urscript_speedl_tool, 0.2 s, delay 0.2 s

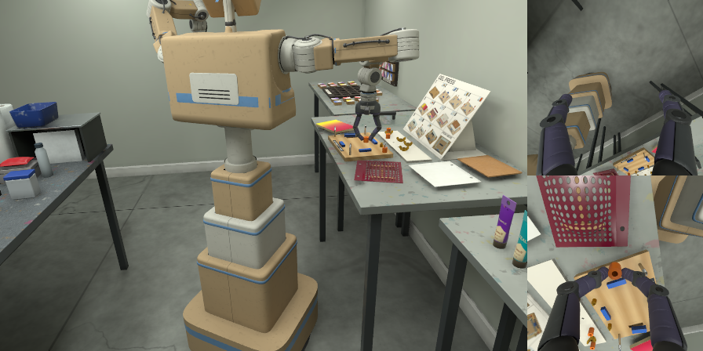R 374 484 1437, 0 100 0, -95 0 32, 15, tips 0 -17 146, 0 15 147. L -313 281 1936, 0 100 0, 57 0 82, 126, tips 0 75 146, 0 -74 147. Base. Camera 1412, -2 40 92, 100 6 0

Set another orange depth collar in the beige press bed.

speedl(in_tool([-0.014, 0.059, -0.002, -0.01, 0.00, 0.09]), a=5) # right
rq_move(254) # right
set_thumb([0.000, 0.000, 0.000]) # right
set_index([0.000, 0.000, 0.000]) # right
speedl(in_tool([0.006, -0.003, 0.001, 0.00, 0.00, 0.00]), a=5) # left
rq_move(0) # left
set_thumb([0.000, 0.000, 0.000]) # left
set_index([0.000, 0.000, 0.000]) # left
set_base([0.000, 0.000, 0.00])
